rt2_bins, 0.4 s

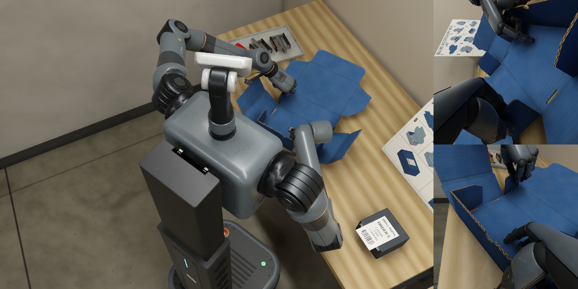R 419 -21 828, -36 16 -92, 86 45 -26, 74, tips 16 -18 119, 29 101 125, 6 44 75, -13 40 67. L 598 146 866, 43 6 -90, -4 100 5, 0, tips 16 -37 123, 24 -51 124, 6 -51 124, -13 -48 121. Base. Camera -396 -409 2219, 39 38 -84, 65 -76 -5

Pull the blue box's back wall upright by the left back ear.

0 128 128 128 128 128 128 105 128 128 128 128 128 128 128 128 128 128 128 128 92 126 126 128 101 129 255 129 128 128 128 128 128 128 128 128 128 128 128 128 128 128
